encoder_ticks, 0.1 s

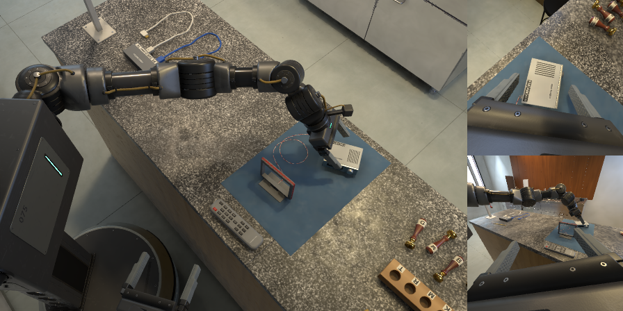R joints 36 42 -6 138 -61 8 -103, 426 -126 1094, 25 96 -14, 95 -22 21, 110. L joints 78 19 -47 34 -59 -29 -116, 832 274 922, 60 -17 -79, -27 -96 0, 99. Torso joints 670. Camera 597 -343 1957, -6 49 -87, 100 7 -3
2463,2529,1982,3622,1352,2143,878,110,2941,2262,1514,2436,1376,1713,732,99,670

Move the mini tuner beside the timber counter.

2463,2529,1982,3623,1352,2143,878,110,2940,2230,1496,2345,1434,1755,670,94,670
